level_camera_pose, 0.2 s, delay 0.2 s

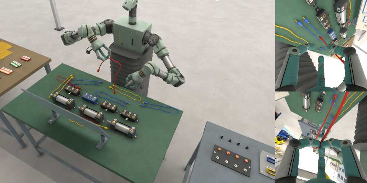R -171 821 1121, 60 71 -37, 53 0 85, 2, tips 0 -11 133, 7 5 132, -6 5 131. L -15 1006 1057, -61 79 7, -49 -31 -82, 40, tips 0 28 147, 24 -14 147, -24 -14 147. Base. Camera 1234, 4 71 70, 100 -6 0
R457705530560571463553500585002t500500500i500500500m500500500 L496751514439579507451469418040t500500500i500500500m500500500 B500500500

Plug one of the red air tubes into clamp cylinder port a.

R458720531560571463553500585000t500505496i496497497m502497497 L490771518439579508451469418040
